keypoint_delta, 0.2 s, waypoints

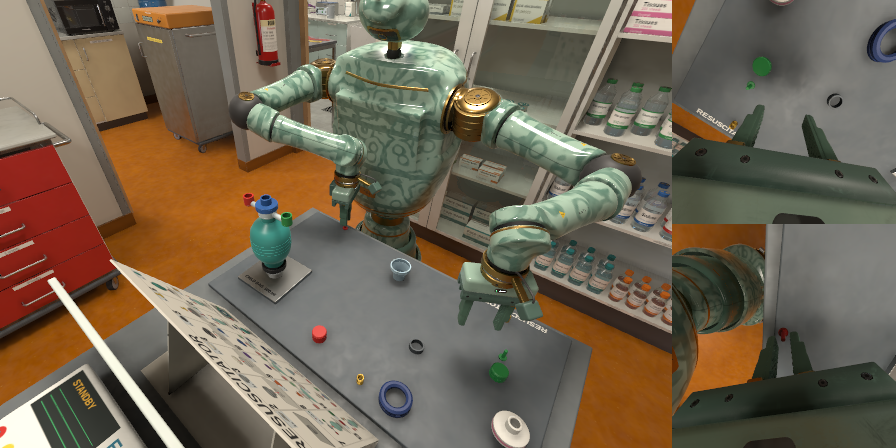R 37 576 781, 0 100 0, -34 0 -94, 18. L 278 517 389, 0 100 0, -99 0 16, 54. Base. Camera 625, 1 61 79, 100 -2 0

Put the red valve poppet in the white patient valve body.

R500508501500500500501500500 L501501501500500499500500499 B500501500
